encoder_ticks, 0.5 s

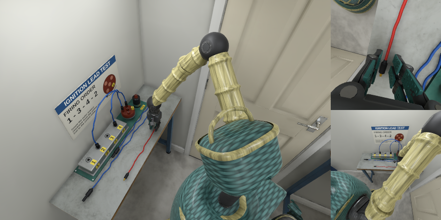R joints 133 14 16 115 -48 -29 -71, 664 -178 44, 0 0 -100, 90 44 0, 26. Torso joints 669. Base. Camera 31 272 1129, 49 -42 -76, -62 -78 3
3567,2209,2228,3355,1506,1717,1235,26,669,0,0,2048

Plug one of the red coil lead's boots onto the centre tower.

3538,2201,2215,3342,1494,1736,1232,26,669,0,0,2048
